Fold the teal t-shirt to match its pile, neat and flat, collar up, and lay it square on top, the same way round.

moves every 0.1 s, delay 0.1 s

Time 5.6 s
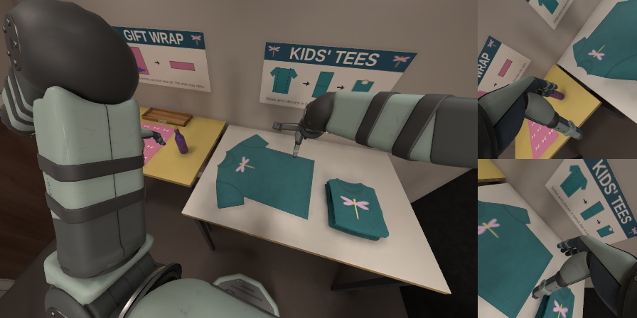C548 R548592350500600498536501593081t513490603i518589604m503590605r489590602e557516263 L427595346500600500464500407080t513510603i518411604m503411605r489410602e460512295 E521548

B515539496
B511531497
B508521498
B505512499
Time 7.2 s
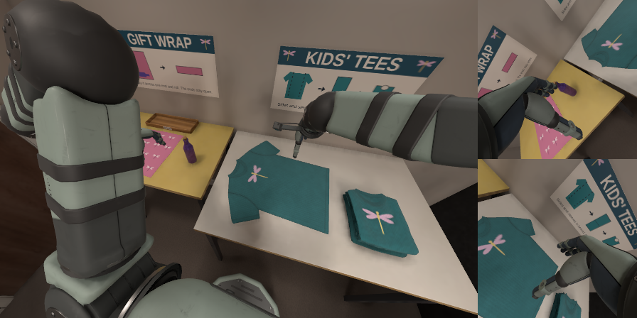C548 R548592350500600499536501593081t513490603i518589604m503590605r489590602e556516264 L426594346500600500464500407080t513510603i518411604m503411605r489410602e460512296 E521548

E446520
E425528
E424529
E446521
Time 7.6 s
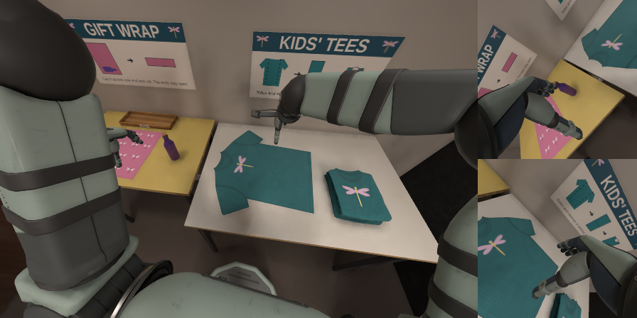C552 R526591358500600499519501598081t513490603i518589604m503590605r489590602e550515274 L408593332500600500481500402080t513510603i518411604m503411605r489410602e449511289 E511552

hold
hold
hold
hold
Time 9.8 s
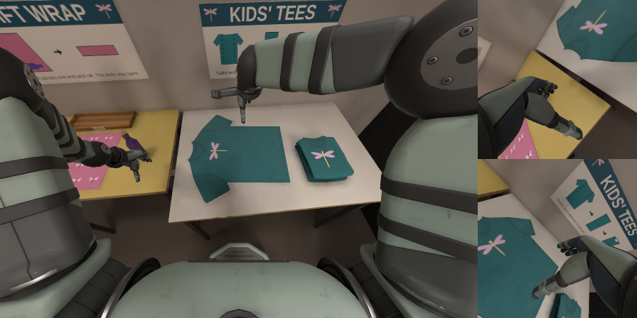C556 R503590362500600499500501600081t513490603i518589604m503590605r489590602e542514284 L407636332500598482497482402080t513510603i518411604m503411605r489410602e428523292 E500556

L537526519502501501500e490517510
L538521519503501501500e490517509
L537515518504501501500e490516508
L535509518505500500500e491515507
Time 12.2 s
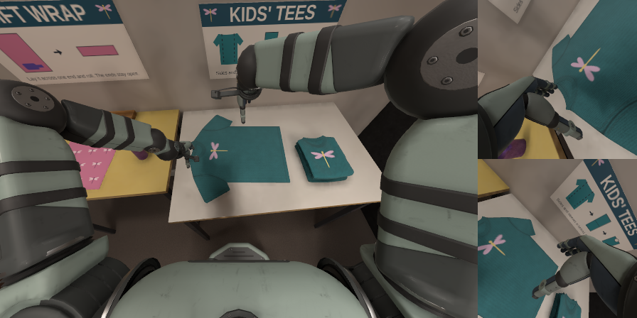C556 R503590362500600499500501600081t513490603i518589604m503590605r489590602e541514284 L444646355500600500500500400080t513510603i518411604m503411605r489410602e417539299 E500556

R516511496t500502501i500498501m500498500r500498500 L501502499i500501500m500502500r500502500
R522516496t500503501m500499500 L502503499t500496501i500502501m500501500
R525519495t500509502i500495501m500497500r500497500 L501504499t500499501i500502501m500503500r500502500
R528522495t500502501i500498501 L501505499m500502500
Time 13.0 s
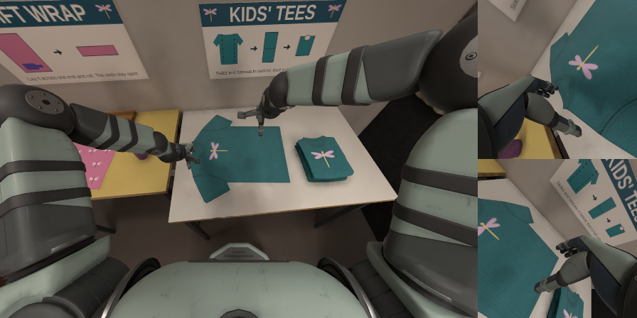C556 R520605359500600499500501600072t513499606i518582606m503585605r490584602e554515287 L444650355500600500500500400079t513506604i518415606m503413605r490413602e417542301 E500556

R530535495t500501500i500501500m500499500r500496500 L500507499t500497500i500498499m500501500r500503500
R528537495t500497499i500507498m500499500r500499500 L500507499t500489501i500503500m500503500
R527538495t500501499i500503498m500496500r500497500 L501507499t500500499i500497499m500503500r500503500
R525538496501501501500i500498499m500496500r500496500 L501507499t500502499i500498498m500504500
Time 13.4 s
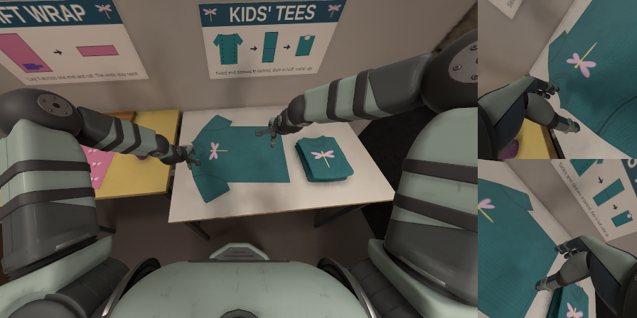C556 R531618357500600499500501600070t513499606i518580607m503584606r490581602e561521292 L444652355500600500500500400072t513502605i517419607m503415605r490417602e417545302 E500556

R523538496t500503500i500494499m500496500r500495500 L500507499t500503499i500496498m500504500r500503500
R521538496t500504500m500495500 L500507499i500497498
R518537497t500502500i500503499m500500499r500501500 L500506499t500498500i500498498m500503500r500503500
R515536498t500514500i500503501m500496500r500499500 L501506499i500502498
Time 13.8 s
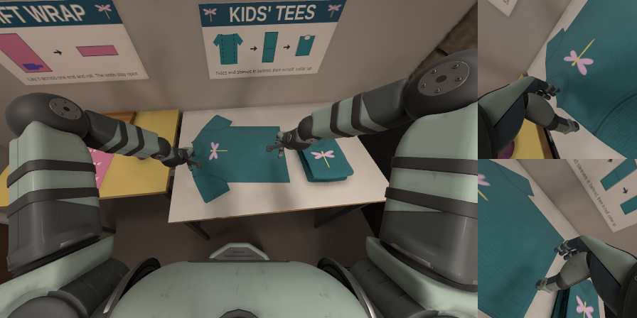C556 R542637355500600500500500600063t513501605i517575607m503578606r490577602e567531298 L444656355500600500500500400067t513500605i517421607m503421605r490420602e418547303 E500556

R513534498t500501500i500500499m500498500 L500506499t500494500i500497499m500502500
R511532498i500500499r500499500e508527511 L500505499t500499500r500501500
R510529498 L500504499t500499500i500500499m500502500r500502500
R507525498i500500499 L500504499
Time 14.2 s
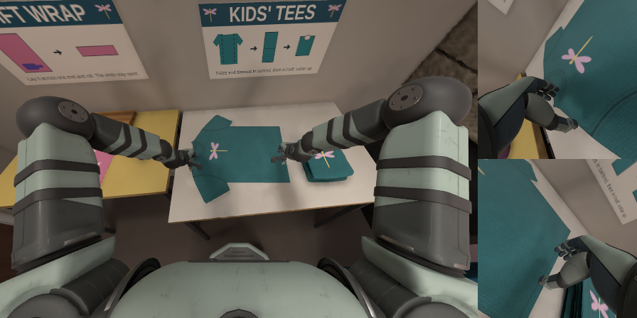C556 R548652355500600500500500600058t513506605i517577606m503576605r490576602e571542304 L444659355500600500500500400063t513496605i517418606m504423605r490422602e418549304 E500556

R505519499t500505500i500498500m500498500 L500503499
R503511499t501515500i500493501m500496500 Li500504500
Rt500499500i500499500m500501500 Lt500495500i500503501m500502500
Rm500502500 Lt499500500i500503500m500501500
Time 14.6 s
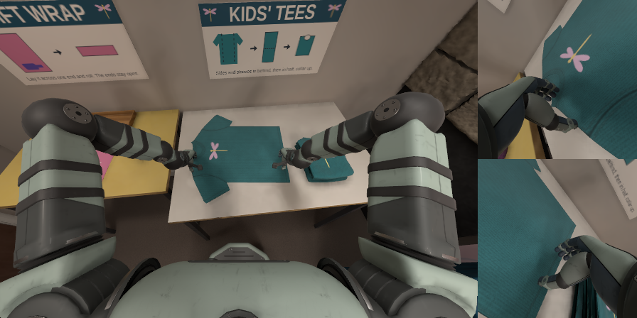C556 R550661354500600500500500600053t513509605i517576606m504574605r490576602e572549306 L444661355500600500500500400061t513497605i517422605m504424605r490424602e418551305 E500556

Ri500501499 Lt500501500m500499500
Lm500499500
hold
hold
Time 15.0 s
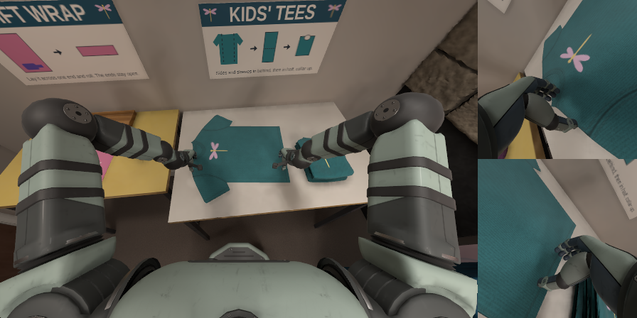C556 R551661354500600500500500600059t513504605i517575605m503576605r490576602e572549306 L444661355500600500500500400059t513497605i517425605m504424605r490424602e419551305 E500556

R499498498
L499499499
R500499499
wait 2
R501502498 L501502499
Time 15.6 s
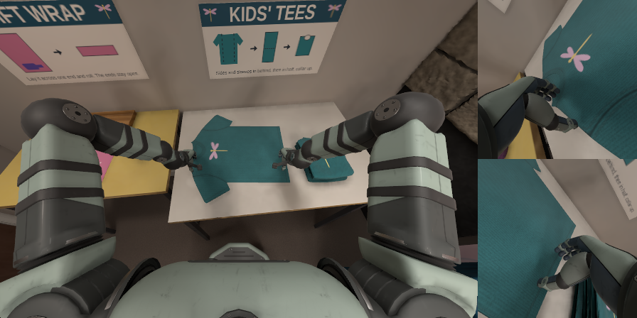C556 R550661354500600500500500600059t513504605i517575605m503576605r490576602e572549306 L443660355500600500500500400059t513497605i517425605m504424605r490424602e418551305 E500556

R501504498 L501504499
R501506498 L501505500
R501507498 L501506500
R501507498 L501506500
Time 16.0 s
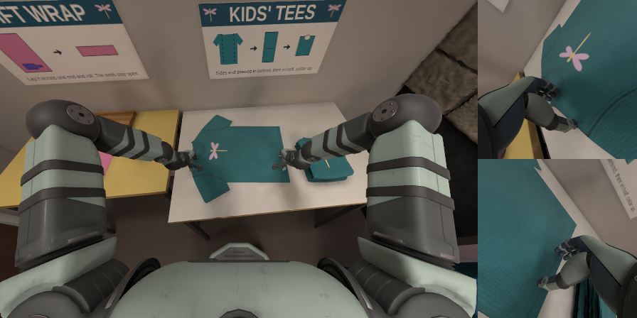C556 R551662354500600500500500600059t513504605i517575605m503576605r490576602e572550307 L444662355500600500500500400059t513497605i517425605m504424605r490424602e419552305 E500556

R501505498 L501504500
L501502499
R501500499
hold
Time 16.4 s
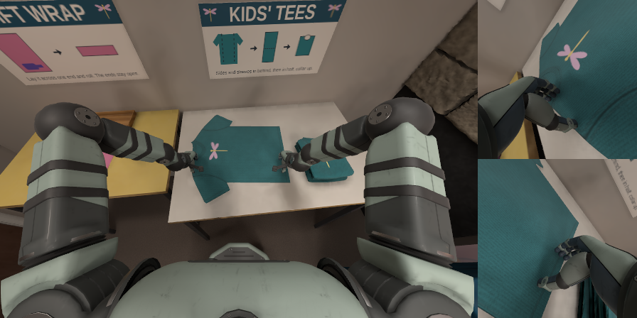C556 R551665353500600500500500600059t513504605i517575605m503576605r490576602e572552307 L444664355500600500500500400059t513497605i517425605m504424605r490424602e419554306 E500556

hold
R500502499 L500501499
R500503499 L500503499
R500502499
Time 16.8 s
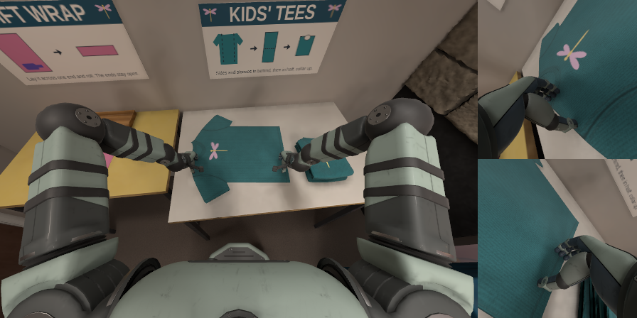C556 R551666354500600500500500600059t513504605i517575605m503576605r490576602e572552307 L444665355500600500500500400059t513497605i517425605m504424605r490424602e419554306 E500556

hold
hold
R499501499 L500502499
R499502499 L500503499
hold
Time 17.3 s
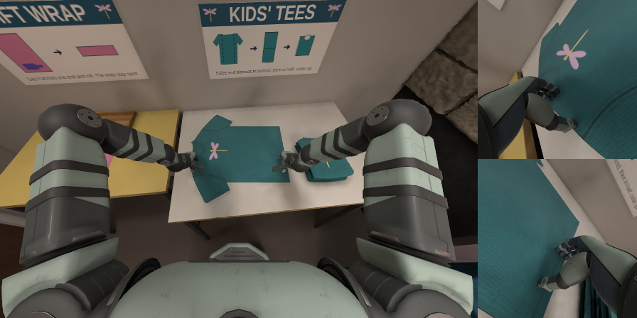C556 R551666354500600500500500600059t513504605i517575605m503576605r490576602e572553308 L444665355500600500500500400059t513497605i517425605m503424605r490424602e420555306 E500556

R500501499t500499500
Li501499501m500500501
hold
Ri500498500m500498500r500498500 Lt500499500i501502501m500502501r500502500
Rt500502500m500499500r500496500 Lt500497500i500501500m500501500r500504500
R500502499t501511500i500493500m500496500r500494500 Lt500488500i500506500m500504500r500506500
Rt501523498i500487500m500493500r500495500 L499502498t501477498i500512499m500507499
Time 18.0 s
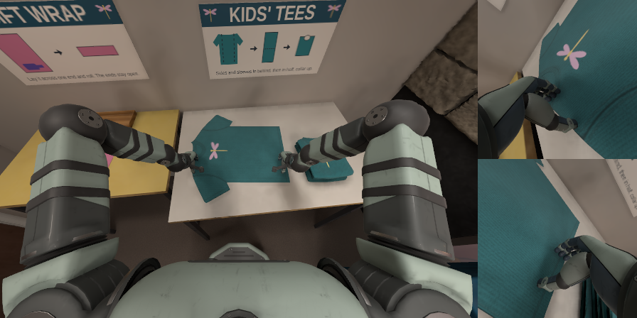C556 R551666354500600500500500600059t512503605i517574605m503575605r490575602e572553308 L444665356500600501500501400059t513497605i518425606m503425605r490425602e420555307 E500556

Rt502533494i500482498m500490499r500496500 Lt502469494i500519498m500511499r500504500
Rt502529492i500482497m500488498r500494500 Lt502473493i500519497m500512499r500506500
Rt502517494i500487497m500489498r500493500 L500502499t501485495m500510499r500507500
Rt500501500i500497500m500495500r500496500 Lt500499500i500504499m500504500r500504500
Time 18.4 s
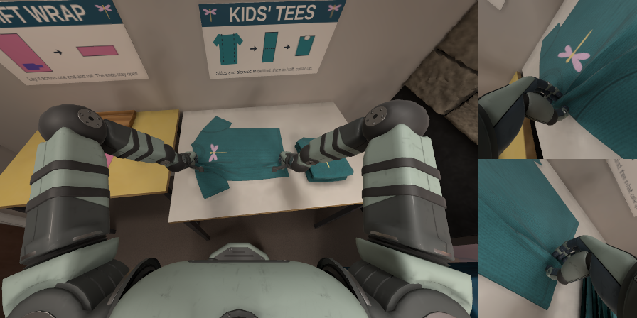C556 R551667354500600500500500600016t514532601i517556604m504565604r490568602e572554308 L444665355500600501500501400016t514467601i517442604m504436604r490432602e420555307 E500556

Rt499485505i500508502m500502502r499500500 Lt499515504i500494501m500497501r499500500
Rt498477505i500513502m500506502r500503500 Lt498523505i500488502m500493502r500497500
Rt499478504i500513502m500506502 Lt498520504i500488502m500493502
Rt499485502i500511501m500506501 Li500489502m500493502
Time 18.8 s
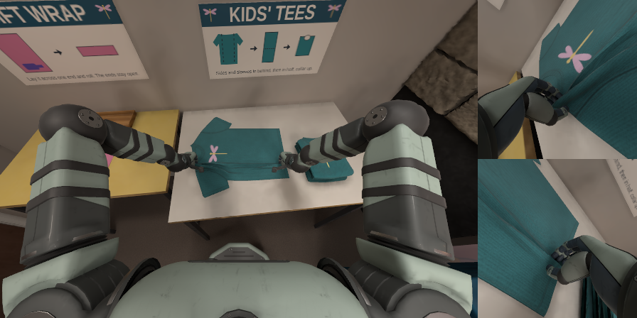C556 R551667354500600500500500600023t513525603i517559605m504562604r489565602e572554308 L444665355500600500500500400022t514475603i517442604m504438604r489435602e420555307 E500556

Rt500490501i500507501 Li500492501
Rt500492500i500505500m500504500 Li501494500m500496501
Li501495500
Ri500501499
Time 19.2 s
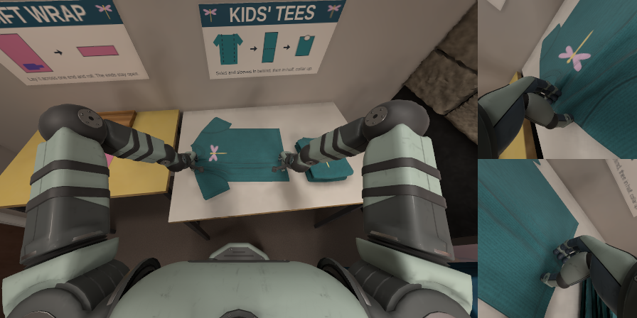C556 R551666354500600500500500600044t513511605i518569606m503567605r490567602e572554308 L444665356500600501500501400041t512487605i517432605m504433605r490433602e420555307 E500556

Rt500505500m500499500r500497500 Li500498500
Rt500513499i500495500m500497500 Lt501501500m499498501
Rt501520498i500491500m500495500 Li500499500
Rt501519496i500490499m500494499 Li501500500
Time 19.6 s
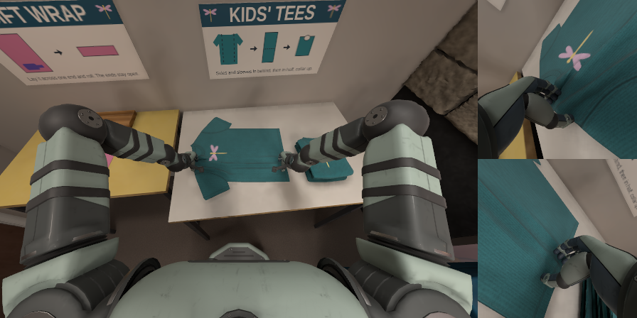C556 R551666354500600500500500600039t513515604i518568605m504567605r490564602e572554308 L444665356500600501500501400043t512487605i518431605m503433605r490433602e420555307 E500556

Rt501512498i500493499m500494499r500496500 Lt500498500m500501500r500502500
Rt500503500m500495500r500494500 Li500504500m500503500
Rt500498501i500499500r500494500 Lt500492499i500504500r500505500
Rt499496502r500496500 Lt501483497i499509499m500505499
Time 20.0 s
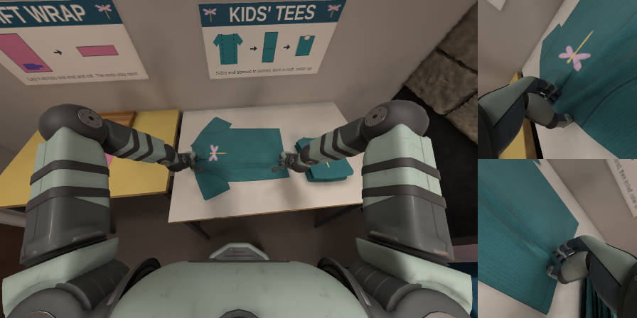C556 R551667354500600500500500600018t514529602i518560604m504560604r490560602e572554308 L444665356500600501500501400040t513486605i518433605m503434605r490435602e420555307 E500556

Ri500500501m500499501r500497500 Lt502476494i500513498m500507499r500504500
Rt499495502r499500500 Lt502479494i500513498m500508499r500504500
Rt500492501i500501501m500501501r500503500 Lt501491498i500508499r500505500
Rt500491501i500502500m500503500r500506500 Lt499502501i500503500m500504500r500506500
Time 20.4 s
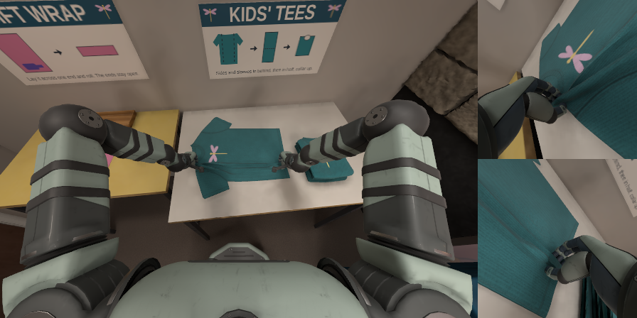C556 R551666354500600500500500600021t513526604i517559605m504559605r489557602e572554308 L444665355500600500500500400006t515463599i518446604m503442604r490440602e420555307 E500556

Rt500491501m500503500 Lt499506503i500500501m500502501r500506500
Rt500493500i500503500 Lt499507503i500499501r500505500
Rt500497500i500499500m500499500r500499500
Rt500501500i500500501m500501500 Lt499506502i500498501m500499501r500499500
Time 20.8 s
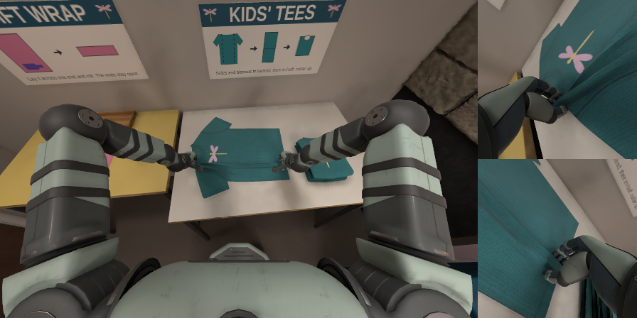C556 R551666354500600500500500600030t513518604i518561605m504561605r490562602e572553308 L444665356500600500500500400010t513469602i518446604m503445604r490447602e420555307 E500556

Rt500507500i500497500m500499500r500495500 Lt499508502i500496501m500497501r500495500
Rt501513498i500494499m500498500 Lt499510501i500494501m500496501r500493500
Rt501515496i500492498m500496499r500496500 Lm500496501
Rt501509498i500495499r500497500 Lt500506500i500494501m500496501
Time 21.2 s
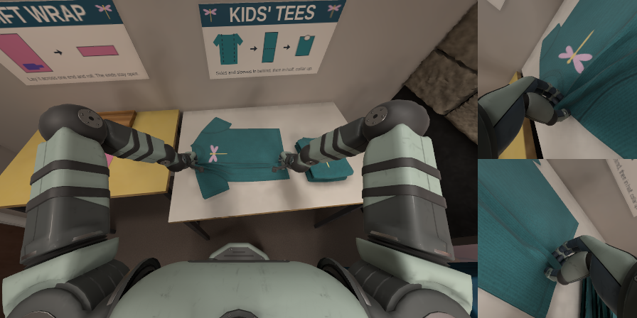C556 R551666354500600500500500600019t513527603i518557605m504560605r490558602e572554308 L444665356500600500500500400021t512478604i517444605m503443605r490442602e420555307 E500556

Rt500501500i500499500m500498500r500497500 Lm500496501
Rt499496502m500500501 Lt500501500i500495501m500496501
Rm500500501r500498500 Lt500498501i500499501m500500501r500502500
Rt499496502i500501501r500498500 Lt501495500i500501500m500501500r500505500
Lt501489498i500505499m500503499r500506500
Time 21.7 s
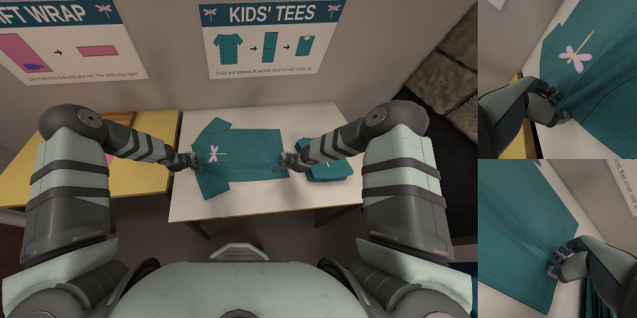C556 R551667354500600500500500600014t513529603i518555604m504557604r490554602e572554308 L444665356500600500500500400026t512481605i517442605m503441605r490441602e420555307 E500556

Rr500498500 Lt501484496i500509498m500505499r500506500
Rt500499500i500499500m500499500r500498500 Lt501486496m500505499
Rt500500499m500498500 Lt501488496i500508498m500505499r500503500
Rt500502499 Lt501489496i500508498m500505499r500503500
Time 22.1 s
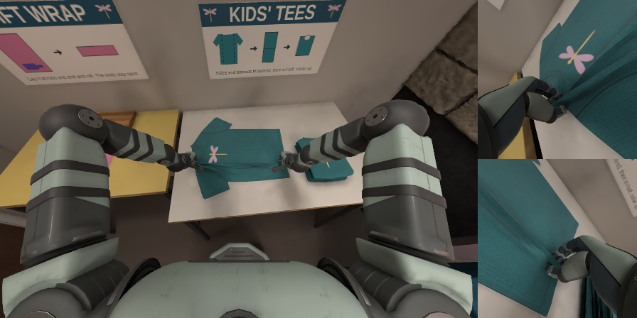C556 R551666354500600500500500600014t513529604i518555605m504556604r490552602e572553308 L444665355500600500500500400005t514466601i517449604m504447604r490448602e420555307 E500556

Rt501508498i500495499m500497500
Rt501514495i500491497m500495499 Lt501492497r500502500
Rt502516494i500490497m500495499 Lt500493498m500503500r500502500
Rt501515494i499490497m500495499r500499500 Lt500492497m500504500r500502500
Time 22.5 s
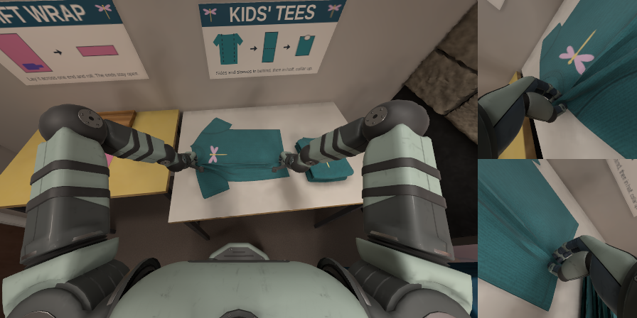C556 R551667354500600500500500600003t514536601i518550604m504552604r490551602e572554308 L444665355500600500500500400003t514465602i518450604m503449604r490451602e420555307 E500556

Rt501515493i499490496m500495498r500498500 Lt500491496i499508498m500504499r500502500
Rt502517491i499488495m500495498 Lt501487495i499510497m500505499r500502500
Rt502519490i500486495m500494498r500498500 Lt502481491i499514495m500507498
Lt502479489i500515494m501507497
Rt502520490i500485495m500494498 Lt502478489i500516494m501508497r500502500
Rt502520489i499485494m501494498r500498500
Rt502521489m501493498
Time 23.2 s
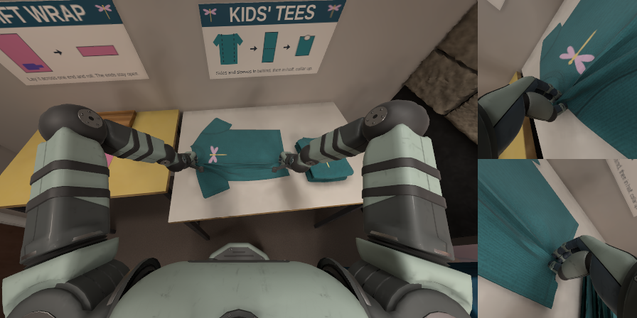C556 R551667354500600500500500600000t514537602i518550604m503550604r490548602e572554308 L444665355500600500500500400001t514465602i518451605m504451604r490454602e420555307 E500556

Ri498484494r500498500 Lt502477488i499517493m500508497r500502500
hold
Rm500493497r500499500 Li497517493m500509496
Rt503522488i500483493m500493497r500499500 Lt500476487
hold
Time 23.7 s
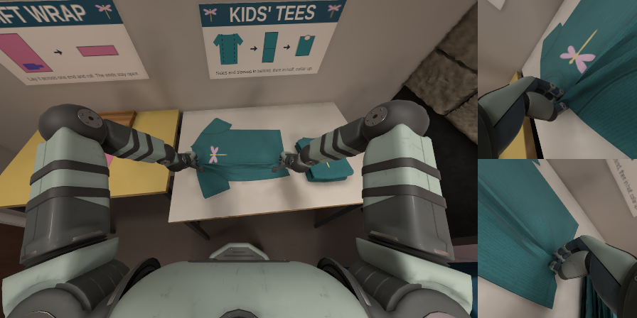C556 R551666354500600500500500600000t514537602i517550605m504549604r490546602e572554308 L444665356500600500500500400001t516466603i521452605m504452605r490456602e420555307 E500556

Rr500499500 Lt503476487i500518492
hold
hold
hold
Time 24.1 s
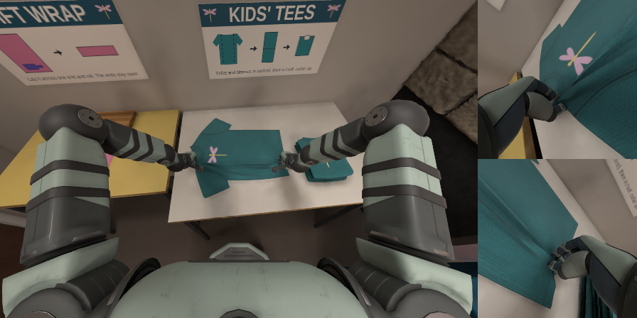C556 R551666354500600500500500600000t515537602i519550605m503548604r490545602e572554308 L444665356500600500500500400000t513465602i513451605m503453604r490457602e420555307 E500556

hold
R500496499 L498497498
R500491499 L498492498
R501486499 L498486498
R502482498 L498482497
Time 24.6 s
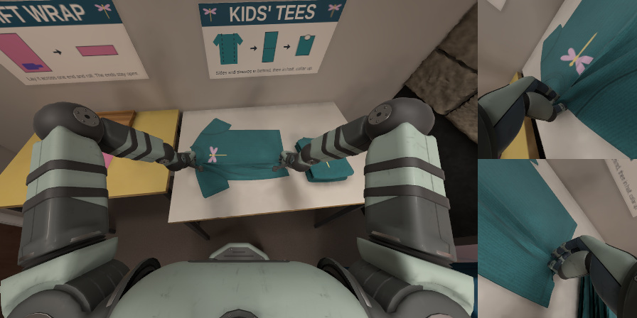C556 R551664353500600500500500600000t515537602i520550605m503548604r490545602e572552307 L444663355500600500500500400001t513465602i514451605m503453604r490457602e419553306 E500556

R502479498 L499480496
R501478498 L499479496
R501477498 L498477496
R501476497 L499476496500499500500
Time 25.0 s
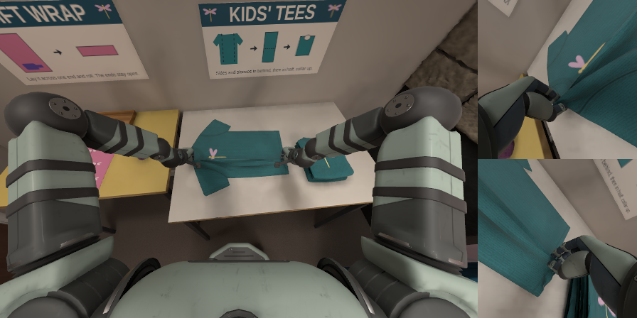C556 R552656353499600500500500600000t515537602i520550605m503548604r490545602e573545304 L443655354500600500500500400000t513465602i514451605m503453604r490457602e418547303 E500556

R501475496 L499475495e495483490
R501474495 L500473494e495483489
R501473495 L499473493
R500473493 L500473493
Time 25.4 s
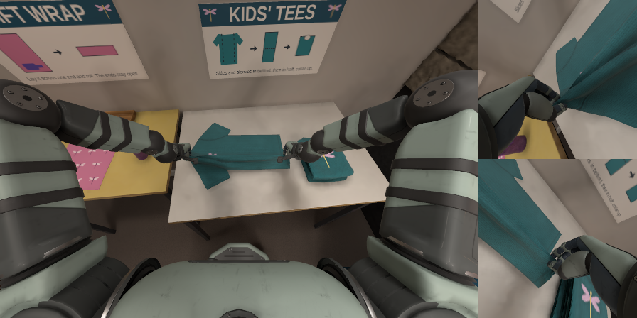C556 R552645352499600500500500600000t515537602i520550605m503548604r490545602e574536300 L443644352500600500500500400000t513465602i514451605m503453604r490457602e416538298 E500556

R500473492 L500473492
R501473492 L500473492
R501473491e505483484 L499474491
R501474490e505484483 L500474491
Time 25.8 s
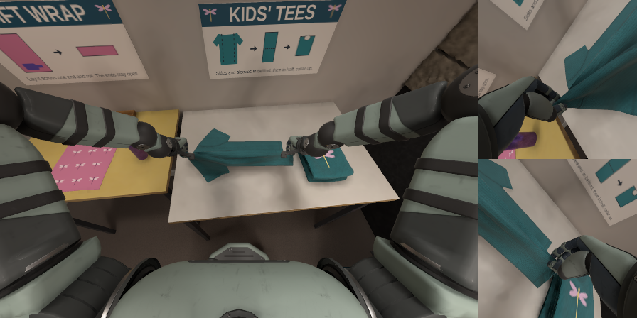C556 R552634349499600500500500600000t515537602i520550605m503548604r490545602e575527293 L443633349500600500500500400000t513465602i514451605m503453604r490457602e414530292 E500556

R500475490e503484483 L500475490
R500476490e501485483 L500476490
R500477490e501486484 L500477491
R500479490e501488484 L500479491
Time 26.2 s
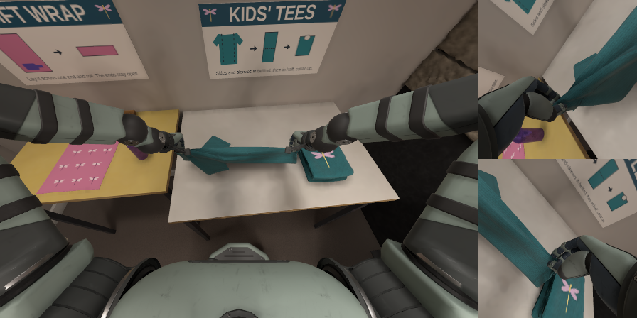C556 R552623345499600500500500600000t515537602i520550605m503548604r490545602e577520285 L443622345500600500500500400000t513465602i514451605m503453604r490457602e413522284 E500556

R500482490500500499500e501489486 L500482491
R500484491e501491487 L500484492
R500486492t501522488e501492489 L501486493
R501488494e501494491 L500488494
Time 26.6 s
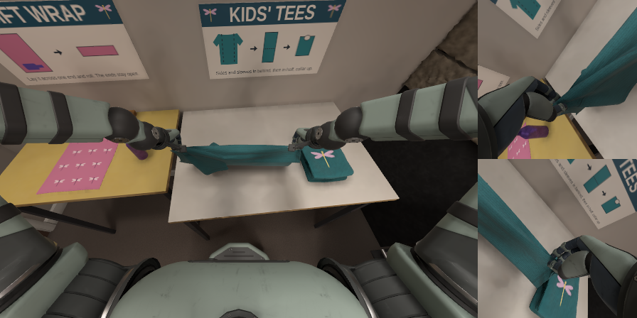C556 R552615342500600500500500600000t515537602i520550605m503548604r490545602e578515278 L443614342500600500500500400000t513465602i514451605m503453604r490457602e412517278 E500556

R500493496e501497495 L500493497500500501500
Rm500493497e500500499
hold
L500499499
